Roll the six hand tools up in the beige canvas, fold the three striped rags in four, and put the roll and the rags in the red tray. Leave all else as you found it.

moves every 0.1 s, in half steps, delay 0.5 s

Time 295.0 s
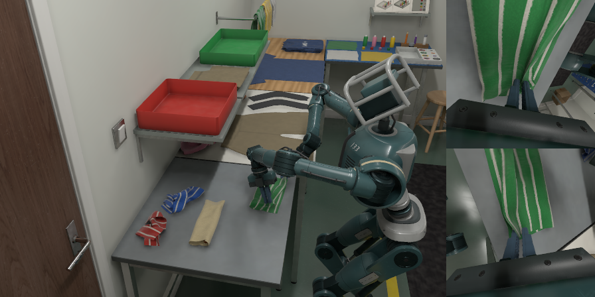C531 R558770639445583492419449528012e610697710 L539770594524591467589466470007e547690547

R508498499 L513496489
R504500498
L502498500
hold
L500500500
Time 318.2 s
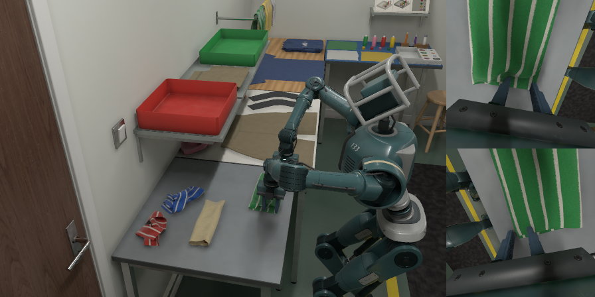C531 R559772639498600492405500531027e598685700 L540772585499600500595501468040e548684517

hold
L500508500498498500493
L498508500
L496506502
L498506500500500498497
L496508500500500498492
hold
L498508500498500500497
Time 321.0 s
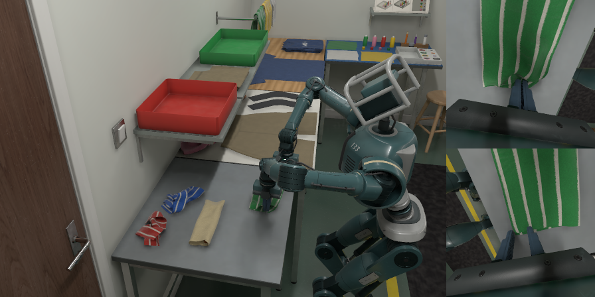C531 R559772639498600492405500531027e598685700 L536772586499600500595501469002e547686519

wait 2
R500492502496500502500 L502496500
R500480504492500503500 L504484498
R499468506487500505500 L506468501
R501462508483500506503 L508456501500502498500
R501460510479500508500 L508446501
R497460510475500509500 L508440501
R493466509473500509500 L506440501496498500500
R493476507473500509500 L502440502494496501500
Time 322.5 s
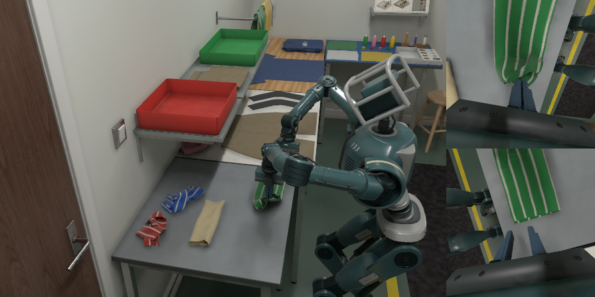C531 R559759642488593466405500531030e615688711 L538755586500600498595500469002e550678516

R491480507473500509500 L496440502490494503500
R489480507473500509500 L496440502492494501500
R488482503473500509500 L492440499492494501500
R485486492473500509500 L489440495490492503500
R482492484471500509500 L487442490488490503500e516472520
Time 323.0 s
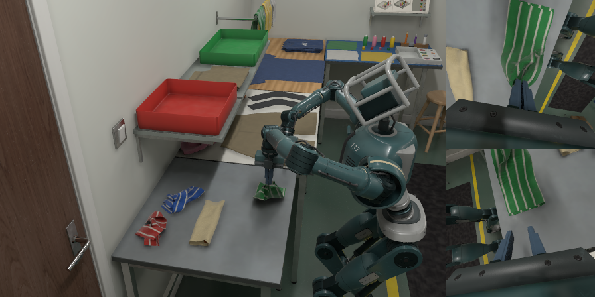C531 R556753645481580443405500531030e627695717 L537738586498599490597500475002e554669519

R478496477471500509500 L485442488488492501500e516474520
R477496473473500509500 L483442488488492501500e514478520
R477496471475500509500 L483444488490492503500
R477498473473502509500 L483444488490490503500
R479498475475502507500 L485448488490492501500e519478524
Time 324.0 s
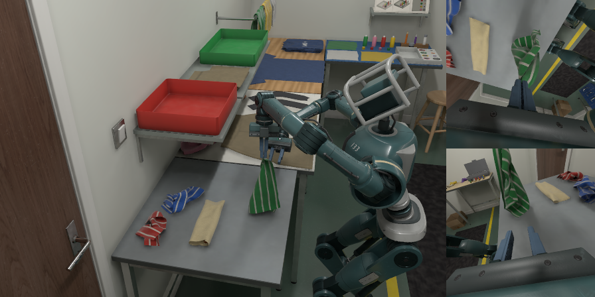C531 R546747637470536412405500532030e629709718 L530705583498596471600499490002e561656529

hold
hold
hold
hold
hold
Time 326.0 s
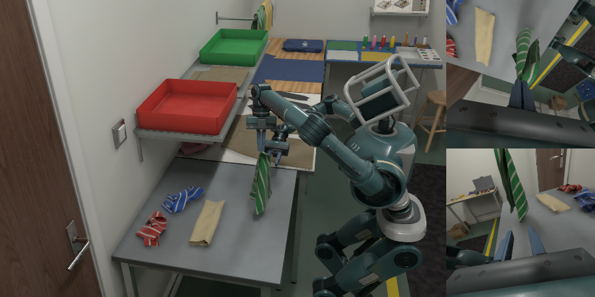C531 R543747634469524408405499532030e625714717 L528698581499594466600499494002e564652534

hold
hold
hold
hold
hold
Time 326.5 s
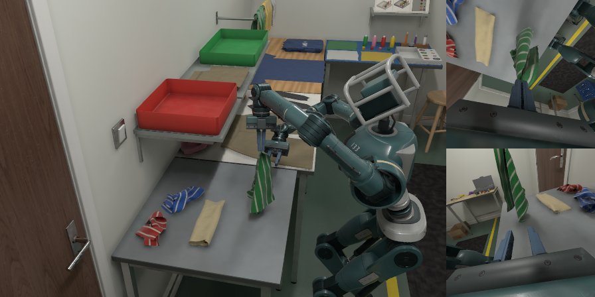C531 R543747634469524408405499532030e625714717 L528698581499594466600499494002e564652534

hold
hold
hold
hold
hold
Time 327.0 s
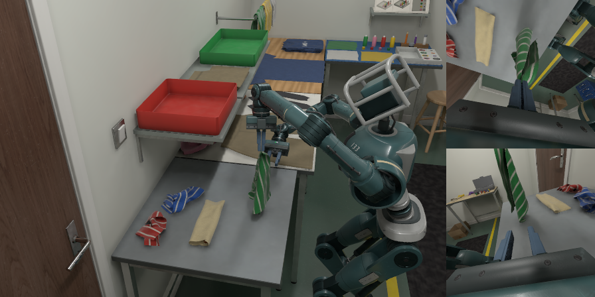C531 R543747634469524408405499532030e625714717 L528698581499594466600499494002e564652534

hold
hold
hold
hold
hold
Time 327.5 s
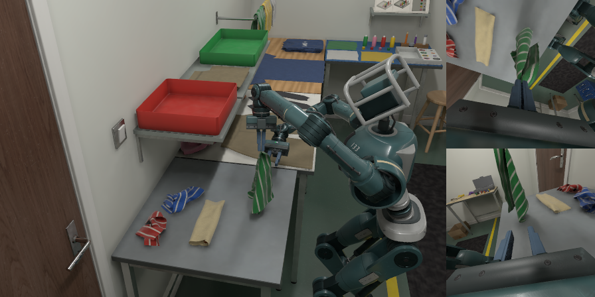C531 R543747634469524408405499532030e625714717 L528698581499594466600499494002e564652534

hold
hold
R500500498
R505500491498502500500
R510500481498506500500
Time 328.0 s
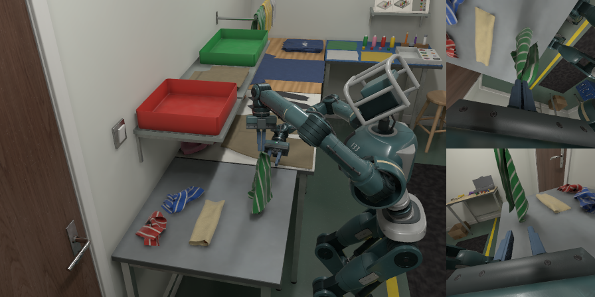C531 R543747634469524408405499532030e625714717 L528698581499594466600499494002e564652534

R515500474498510500500
R520502466498510500500
R525502459498512502500
R527502455498514502500
R527502455498514502500
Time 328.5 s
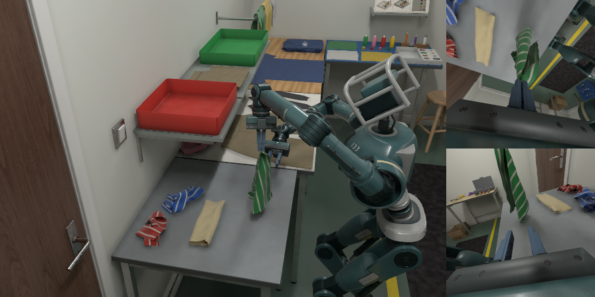C531 R544747632468524408405500533030e625714717 L528698581499594466600499494002e564652534

R525502455496514502500
R524502452496514502500
R522502452498514500500
R510504449498512500500
R496508447498508500500
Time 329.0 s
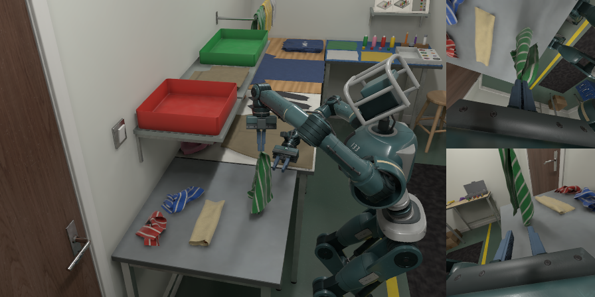C531 R550748622458522412410500543030e628716717 L528698581499594466600499494002e564652534

R482510450
R474512451
R473510457
R476508463
R481506472
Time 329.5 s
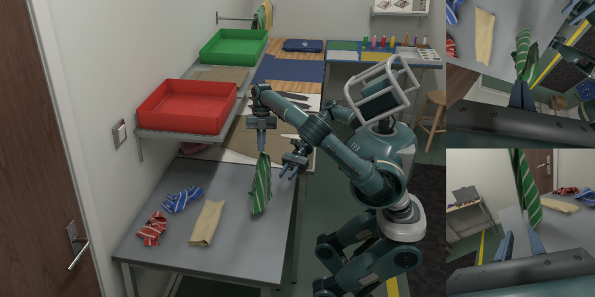C531 R555749608447519417416500554030e625722715 L528698581499594466600499494002e564652534

R486504480
R495502491
hold
hold
R500500500
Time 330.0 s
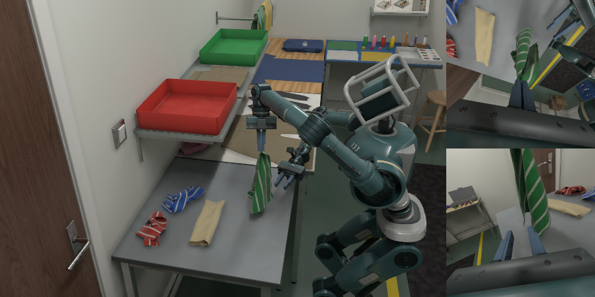C531 R548751596446519418416501555030e611726708 L528698581499594466600499494002e564652534

hold
hold
hold
hold
R496500496
R491502491
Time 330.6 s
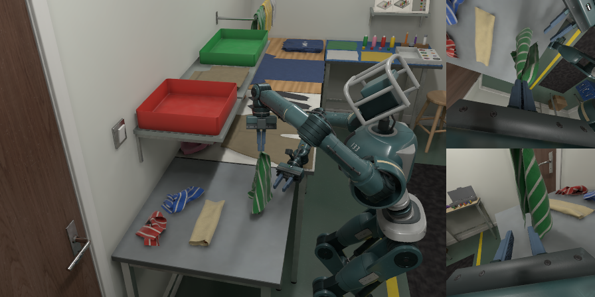C531 R547752594446519418416501555030e608727706 L528698581499594466600499494002e564652534

R485504486
R484504482
R480504480
R481506476500500502497
R479506475
R478506477
R480504478
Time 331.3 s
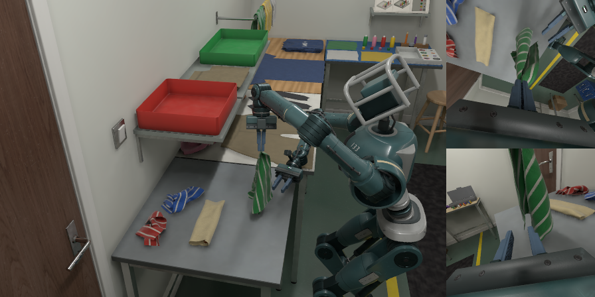C531 R545752592446519418416501555030e606728704 L528698581499594466600499494002e564652534

R482504480
R488504484
R493504491
R496502496
hold
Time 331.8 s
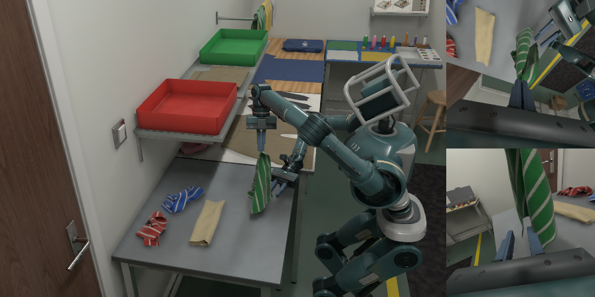C531 R540754586446518418416500555027e599730698 L528698581499594466600499494002e564652534

hold
hold
R500500500502500500473
hold
hold
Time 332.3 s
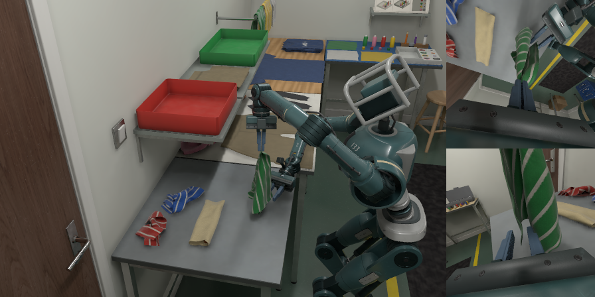C531 R537755582446518418416500555027e596731695 L528698581499594466600499494002e564652534

hold
hold
hold
hold
hold
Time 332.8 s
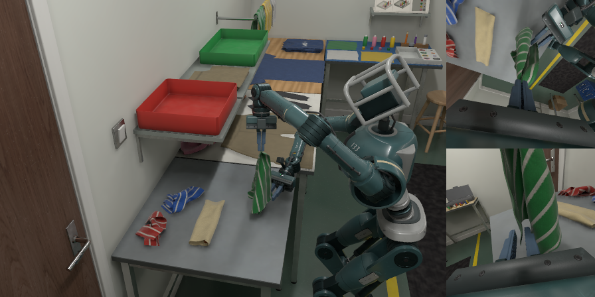C531 R537754582446519418416499555013e596730695 L528698581499594466600499494002e564652534

hold
R505498511504498498500 L504500500502502500500
R512496521509496495500 L510502503
R520492533515494492500 L516502504504502500500
R525492541521494488500 L520504504508504499500
R528490550526492487500 L522504505510504499500
R532488556528490485500 L523504507508504499500
R534484558528490485500 L525504507508504499500
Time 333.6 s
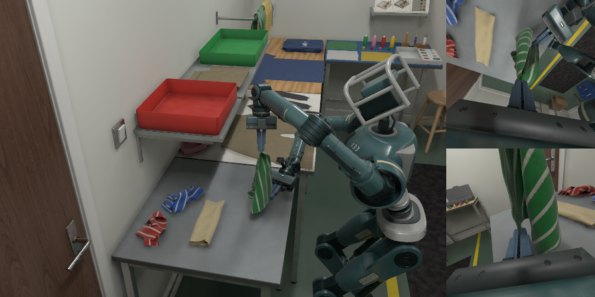C531 R537754583447520418416499554002e596728696 L528698581498594466600499494002e565652533

R531480560528490485500 L525504507510504499500
R529474560528490485500 L524504505510504499500
R529472560526492487500 L521504507508504499500
R523474549521494488500 L517504506506504499500
R518478536515494492500e535434476 L514504504504504500500
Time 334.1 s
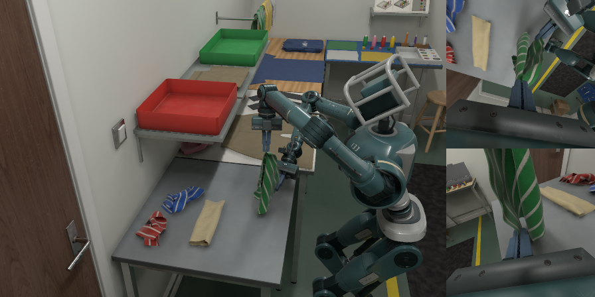C531 R544751595455541421412498548002e597698701 L534699582498596472600500490002e565651529

R516480532513492493500e533466496 L512504503504502500500
R518478534515492492500e537480508 L514502504506502499500
R521470545521492488500e545480509 L519502506508504499500
R524462551526492487500e552474506 L522504505508504499500
R524452551526492487500e550472502 L524504505508504499500
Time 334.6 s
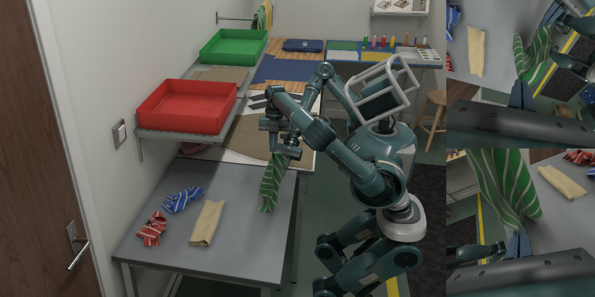C531 R552744611467563430409499542002e608664695 L540700584497598480599500486002e566651524

R523448547526492487500e542478501 L523504507508504499500
R523444545526490485500e534488504 L523506507508506499500
R523444545526490485500e523496507 L523506507508506499500
R523444541526490485500e513500506 L523504507510504499500
R522446535528488485500e504500500 L525504507510504499500
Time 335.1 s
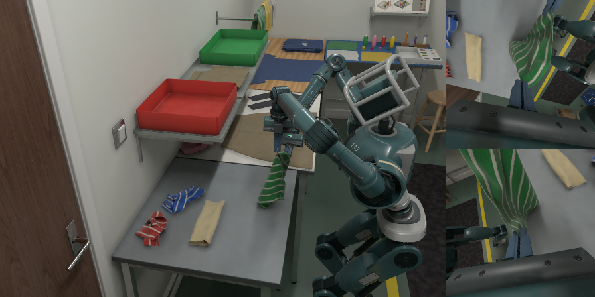C531 R558736622478577440406501535002e620656696 L545701585497599486599501483002e567651521

R521448527528488485500e493500495 L525506507510504499500
R522450523528490485500e487496492 L525506507508504499500
R522452521526490485500e483492488 L525504507508506499500
R524456519524490487500e485492486 L528506505508506499500
R533470512519492488500e493498493 L536510500508504499500
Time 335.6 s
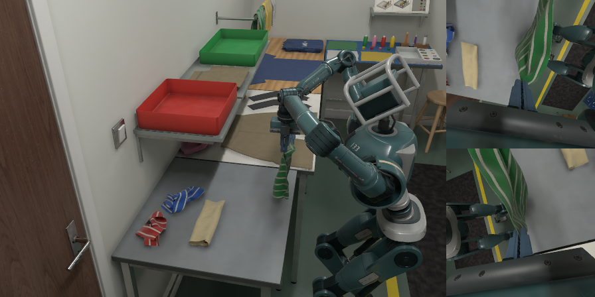C531 R564721635493591460404505528002e628653698 L551703587497600495598502479002e568651516

R542488503515494492500e497508506 L543518497
R545514495e502518518 L547528493502502500500
R541536493502498498500e501528526 L543540491
R529556495e491534525 L527556493
R512566497 L510568497
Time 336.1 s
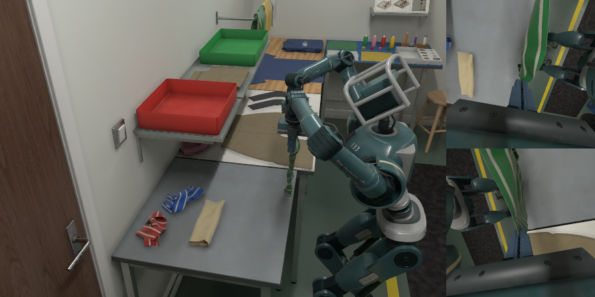C531 R570708641508598484403512522002e626652695 L558704589498600503597503474002e568651512

R504572498 L502574500e485510508
R500574498 L500574500
R500576500 L500576500
R500576500 L500576500
R502574500e480518502 L500576500
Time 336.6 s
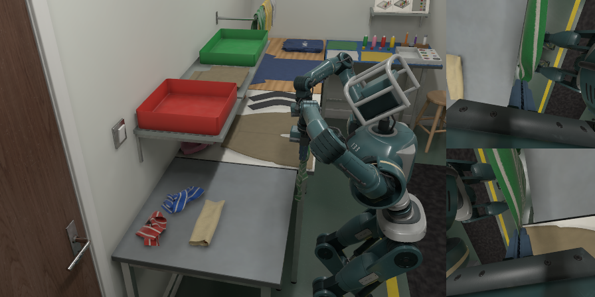C531 R581713641512599492403514520002e625657700 L569714587498600506596504473002e569652509

R502572500e478514499 L500572500
R500566500e475526505 L498566500
R500558500e475538511 L500558500
R500544500e481532508 L500544500
R500528498 L500528500
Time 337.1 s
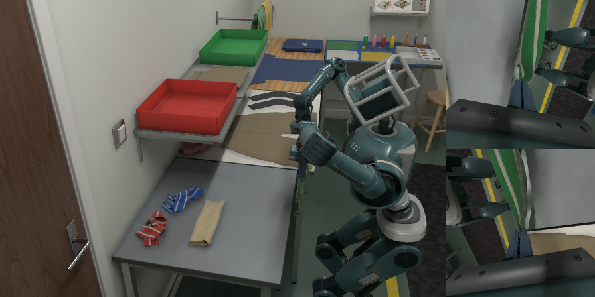C531 R581734641513599491403514520002e620664703 L570734587498600506596503473002e564657513

R500512498 L500514498
hold
hold
hold
R500500502
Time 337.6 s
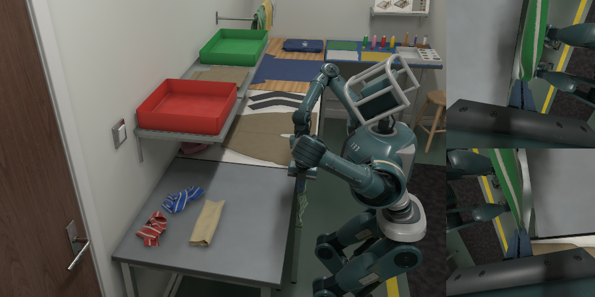C531 R581751641512599491403514520002e613671704 L569751587498600506596503473002e558662518

L498500498
R500502504 L498502498500500502500
R500502504 L498502496
R502502504 L498502496
R502502504 L498502496
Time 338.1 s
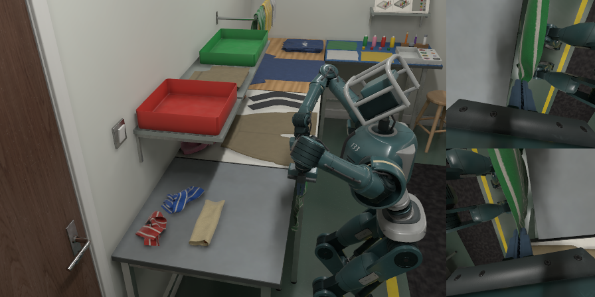C531 R581753640512599492403514520002e613671704 L570753587498600506596503473002e558662519

R499502506 L498504496
R499504506 L499504494
R499504506e501516508 L499504494
R501502506e503520510 L499502494
R500500500e500494498 L500500500
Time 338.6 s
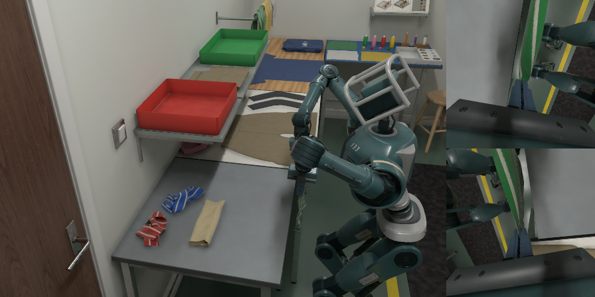C531 R581753641512599492403514520002e613672704 L569754586497600506596504473002e558662518

R500498498 L500498502
hold
hold
hold
hold
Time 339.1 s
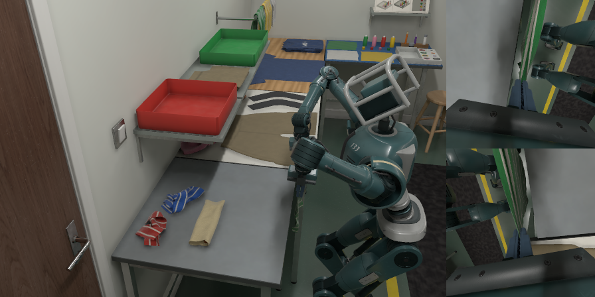C531 R581754643512599491403514520002e614675706 L569754585498600506596504473002e558663517

hold
hold
hold
hold
hold
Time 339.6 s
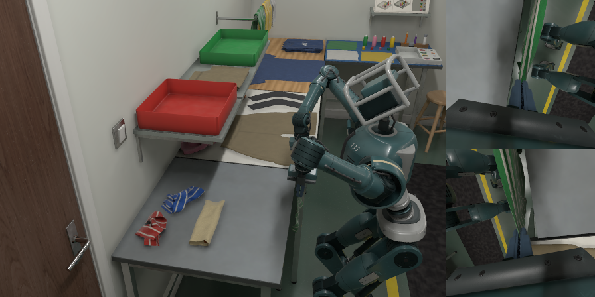C531 R581754642512599491403514520002e614673705 L569754585498600506596504473002e558663518

hold
hold
R500500500
hold
hold
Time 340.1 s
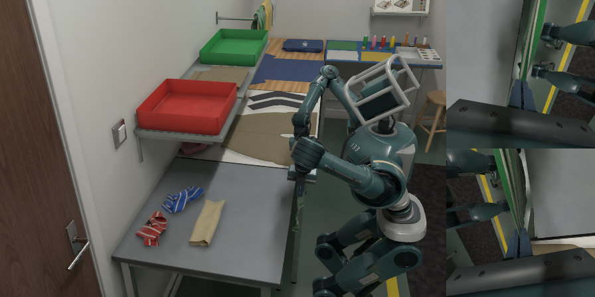C531 R581754642512599492403514520002e614673705 L569754585498600506596504473002e558663518

hold
R498508500500498500500 L498508500
R496518502500498502500 L498520500
R494528501500500504500e491522505 L498530500500498502500
R492534501502500504500e487534509 L496536500
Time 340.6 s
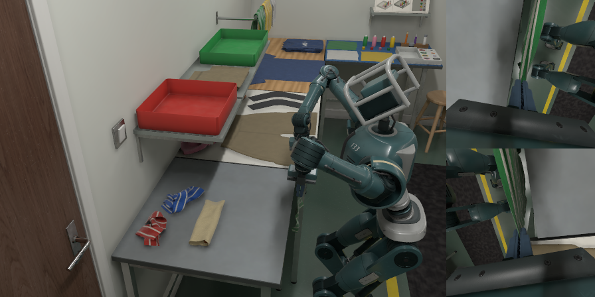C531 R581754642512599492403514520002e614673705 L569754585498600506596504473002e558663518

R484536502502498504500 L490538503
R475534505502498504500 L479534504
R465524506500500504500 L471526505
R457514509 L465516508
R452512511 L461512508
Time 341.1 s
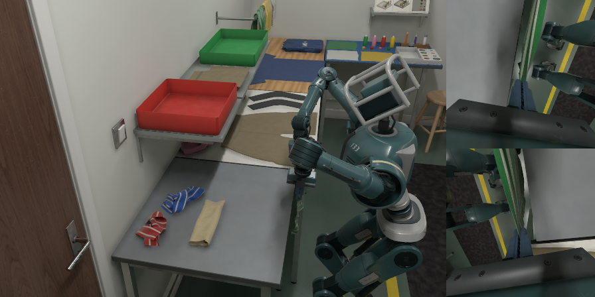C531 R580758642510599492403512519002e612675706 L568759585497600506596505474002e556664519

R452510511 L459510507
R450508510 L457508509
R450504512502500502500 L454504511502500502500e495508505
R448502512 L452502511
R450502510500500504500 L452500511
